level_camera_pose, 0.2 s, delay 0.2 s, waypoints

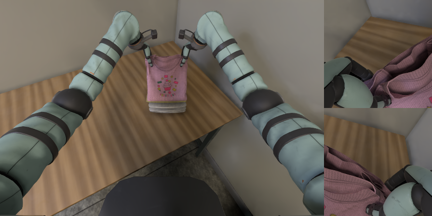R 84 424 511, -31 90 -29, -1 30 95, 3, tips 12 33 103, 14 49 104, 4 48 104. L -48 423 510, 31 91 -28, 1 -30 -95, 2, tips 14 -33 104, 17 -48 105, 3 -46 104. Base. Head 0 52. Camera 605, 0 83 55, 100 0 0
R521606378469590471499530595003t500500500i500500500m500500500 L488606377531591472501470405002t500500500i500500500m500500500 B500500500 E500500

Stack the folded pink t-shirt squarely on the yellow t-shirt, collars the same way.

R521610381469590468499533594000t504524488i503484494m501494497 L488610381531590470502468405000t502474487i500519492m501507496 E499500
